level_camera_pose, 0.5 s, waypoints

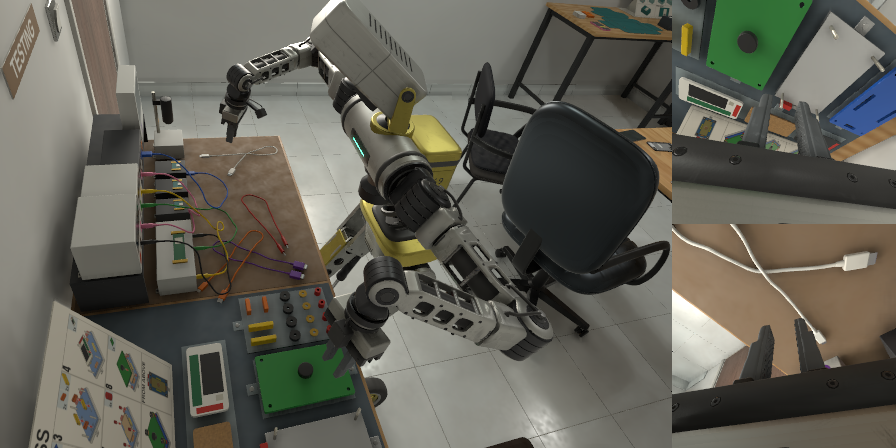R -208 828 1220, -14 99 5, -17 3 -99, 24. L 111 720 401, -22 97 -14, 54 0 -84, 26. Base. Camera 902, 11 69 72, 99 -15 0
R448707555486599505483503401024 L528680350478597486554500416026 B500500500

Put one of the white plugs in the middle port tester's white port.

R431711548478597495524501403024
